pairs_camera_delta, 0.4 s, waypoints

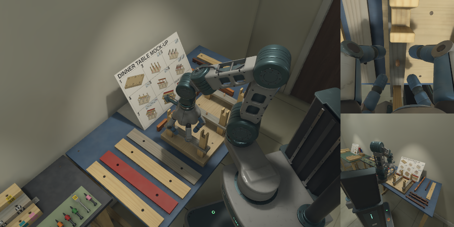R 65 71 1164, 2 64 77, 99 -10 6, 60, tips 0 -39 157, 40 0 157, 0 39 157, -39 0 158. Base. Camera 1881, 0 -65 -76

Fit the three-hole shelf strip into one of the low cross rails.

position x=-25 y=-75 z=-69 rotation rx=-0.2 ry=-3.3 rz=-4.1 grip=+1 thumb thumb_x=+0 thumb_y=+0 thumb_z=+0 index index_x=+1 index_y=+0 index_z=+0 middle middle_x=+0 middle_y=+0 middle_z=+0 ring ring_x=-1 ring_y=+0 ring_z=-1 | base forward=+0 left=+0 turn_left=+0.0
